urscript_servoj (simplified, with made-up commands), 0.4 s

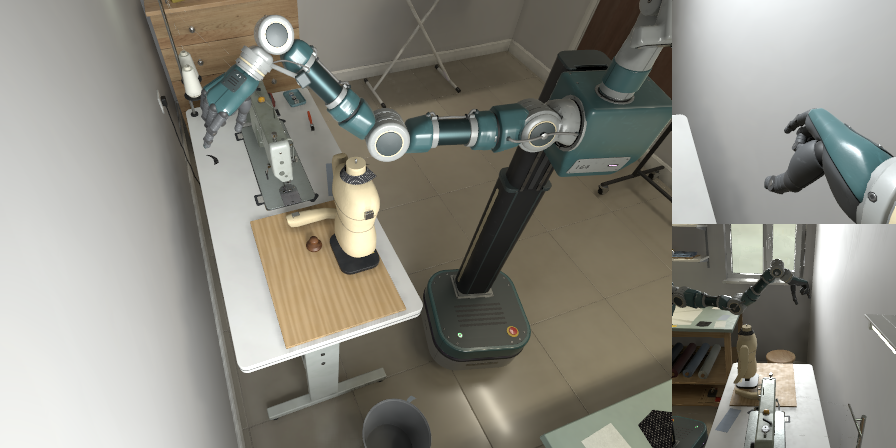R joints 15 85 88 52 18 -95 -54, 104 -863 540, -2 -36 -93, 79 -58 21, 52, tips 15 1 124, 15 92 125, 6 44 74, -10 40 66, -21 39 59. Torso joints 757. Base. Camera 813 -684 1102, -63 5 -78, 7 100 1
servoj([0.2645, 1.4916, 1.5274, 0.9064, 0.3157, -1.6522, -0.9387])
rq_move(117)
set_thumb([0.015, 0.001, 0.124])
set_index([0.015, 0.092, 0.125])
set_middle([0.006, 0.044, 0.074])
set_ring([-0.010, 0.040, 0.066])
set_little([-0.021, 0.039, 0.059])
set_torso([0.757])
set_base([0.000, 0.000, 0.0000])

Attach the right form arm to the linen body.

servoj([0.2622, 1.4899, 1.5235, 0.9121, 0.3195, -1.6553, -0.9343])
set_thumb([0.014, 0.001, 0.124])
set_middle([0.007, 0.043, 0.075])
set_ring([-0.010, 0.041, 0.065])
set_little([-0.021, 0.040, 0.060])
set_base([-0.101, -0.055, -0.0015])
